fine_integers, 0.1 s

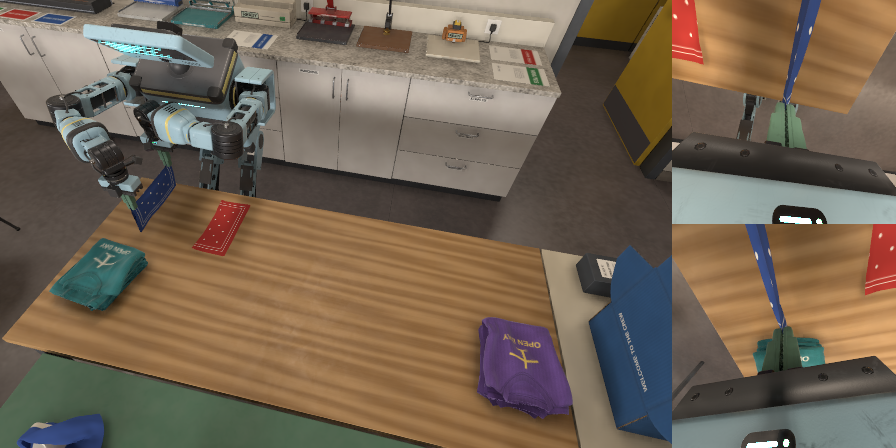R 570 -23 959, 0 0 -100, 1 100 0, 2. L 336 -22 959, 0 0 -100, -1 -100 0, 2. Base. Camera 1299 791 1865, -66 -11 -74, -20 98 4
56960,-2282,95916,150,31382,-76,164,33631,-2180,95911,31379,-187,75,163,0,0,0

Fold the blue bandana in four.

56960,-84,95916,147,31362,-47,0,33637,17,95911,31401,-193,38,0,0,0,0
